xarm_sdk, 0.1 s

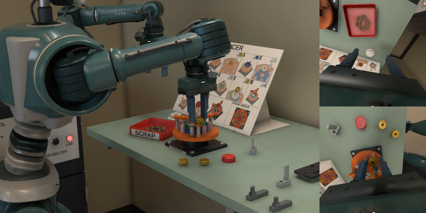R 445 -10 114, 1 0 -100, -96 -27 -1, 36. L 442 319 192, 1 0 -100, -34 94 0, 80. Base. Camera -191 -1375 554, 34 90 -26, 93 -36 -4
right.set_servo_cartesian([445.2, -10.2, 114.0, -179.5, 0.1, -74.3])
right.set_gripper_position(274)
left.set_servo_cartesian([441.8, 319.0, 191.7, -179.8, 0.6, -160.0])
left.set_gripper_position(615)
base.move(0.0, 0.0, 0.0)

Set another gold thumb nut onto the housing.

right.set_servo_cartesian([441.0, -23.4, 131.0, -179.5, 0.1, -61.2])
left.set_servo_cartesian([441.7, 319.1, 191.5, -179.8, 0.6, -160.0])
base.move(0.1, 0.0, 0.0)
